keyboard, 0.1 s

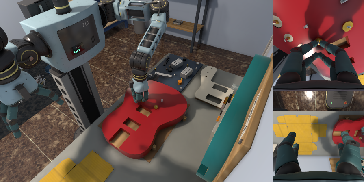R -306 363 298, 0 100 0, 60 0 80, 112, tips 19 -66 131, 19 66 131, -19 66 131, -19 -66 131. L -31 619 564, -8 100 -2, 36 0 -93, 3, tips 19 10 131, 19 -10 132, -19 -6 130, -19 4 130. Base. Camera 684, -5 71 71, 100 7 0

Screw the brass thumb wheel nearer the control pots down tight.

L> w4 e11 x3
